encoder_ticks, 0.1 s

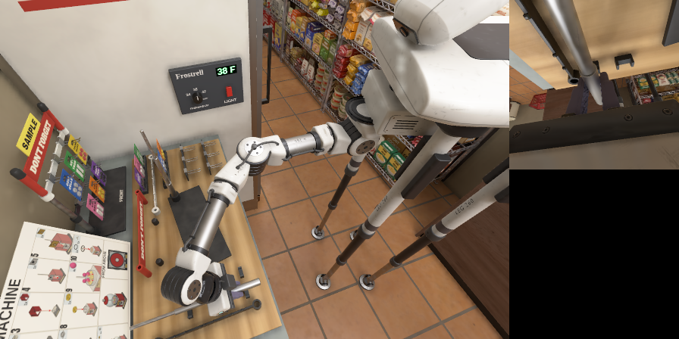R joints -17 96 -101 60 123 -100 54, 597 440 954, -43 -17 -89, 39 -92 -1, 19. Torso joints 670. Base. Camera 528 587 1683, 5 -62 -78, -100 -7 -1
1852,3142,903,2729,3449,907,2659,19,670,0,0,2048

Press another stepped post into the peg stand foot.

1904,3183,896,2822,3432,973,2658,0,669,0,0,2048
